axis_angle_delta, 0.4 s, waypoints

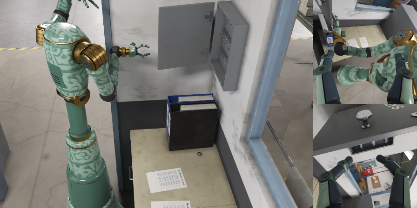R 406 -148 667, 61 -79 8, -18 -4 98, 33, tips 0 -23 96, 0 21 96. L 244 71 898, 2 -82 -58, -88 -28 37, 83, tips 0 50 96, 0 -49 97. Camera -790 -1164 1519, 62 49 -61, 63 -78 1

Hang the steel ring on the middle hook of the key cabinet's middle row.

right position: -0.5 -12.9 -5.1; rotation: 0.97 -0.13 0.18 26.2; gripper: 3.9; thumb: 0.0 -0.2 0.0; index: 0.0 0.3 0.0
left position: 0.0 -0.1 0.0; rotation: 0.76 -0.64 0.09 0.1
